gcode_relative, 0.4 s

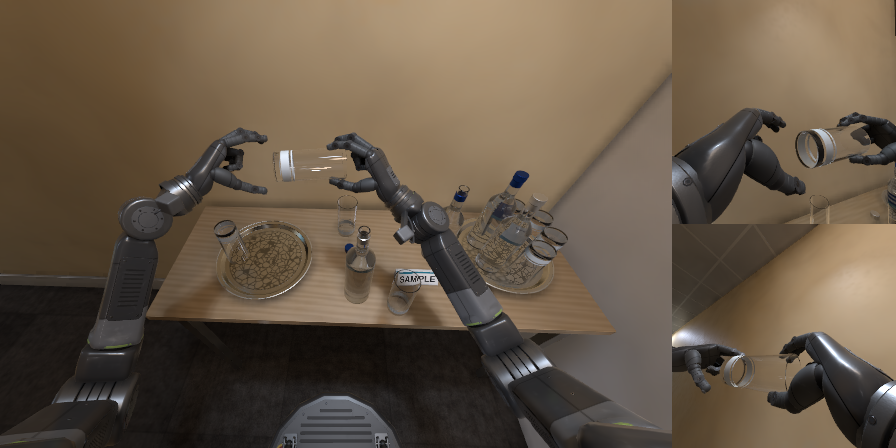R 523 2 392, 39 91 -15, 34 1 94, 56, tips 15 12 125, 24 84 126, 7 84 125, -10 43 56, -22 42 51. L 519 157 395, 45 -78 -43, -71 -2 -70, 90, tips 15 6 124, 24 -99 125, 7 -99 125, -10 -40 66, -22 -39 60. Base. Head 0 47. Camera 76 1 699, 67 0 -74, 0 -100 0

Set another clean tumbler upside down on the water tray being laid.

T1 G91 G1 X0.2 Y0.4 Z-0.1 A0.0 B0.0 C0.0 S41.4
T1 M100 (thumb) 1.0 -0.2 -0.9
T2 G91 G1 X-8.2 Y-21.3 Z4.6 A0.4 B0.1 C3.5 S78.7
T2 M100 (thumb) 0.0 -6.0 0.0
T2 M100 (index) 0.1 4.8 0.0
T2 M100 (middle) 0.0 6.2 0.0
